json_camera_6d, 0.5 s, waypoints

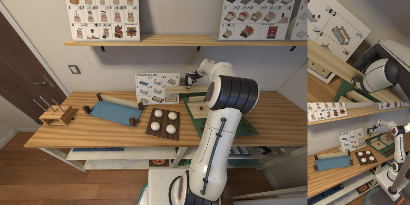R 296 -131 908, 0 70 71, -10 -71 70, 3, tips 22 56 176, 34 79 178, 9 80 178, -14 60 80, -31 59 72. Base. Head 0 44. Camera 1615, 0 -72 -70
{"arm": {"position": [0.296, -0.131, 0.908], "rotation": [-0.995, 0.070, -0.072, -0.100, -0.709, 0.698], "gripper": 0.003, "thumb": [0.022, 0.056, 0.176], "index": [0.034, 0.079, 0.178], "middle": [0.009, 0.080, 0.178], "ring": [-0.014, 0.060, 0.080], "little": [-0.031, 0.059, 0.072]}, "base": [0.000, 0.000, 0.000], "head": [0.001, 0.767]}

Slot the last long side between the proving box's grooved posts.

{"arm": {"position": [0.297, -0.132, 0.908], "rotation": [-0.995, 0.069, -0.073, -0.101, -0.709, 0.698], "gripper": 0.000, "thumb": [0.023, 0.073, 0.171], "index": [0.032, 0.071, 0.175], "middle": [0.009, 0.072, 0.175], "ring": [-0.014, 0.061, 0.079], "little": [-0.030, 0.059, 0.072]}, "base": [-0.001, 0.041, 0.000], "head": [0.002, 0.767]}
